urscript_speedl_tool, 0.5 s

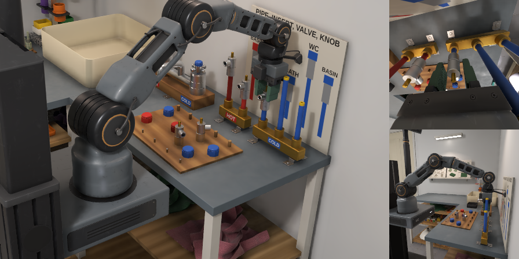R 244 751 1600, -1 100 1, 62 1 -78, 36. Base. Camera 1667, 2 48 88, 100 -5 0

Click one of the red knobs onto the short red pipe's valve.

speedl(in_tool([-0.124, -0.013, -0.080, 0.00, 0.00, -0.11]), a=5)
rq_move(128)
set_base([0.000, 0.000, 0.000])
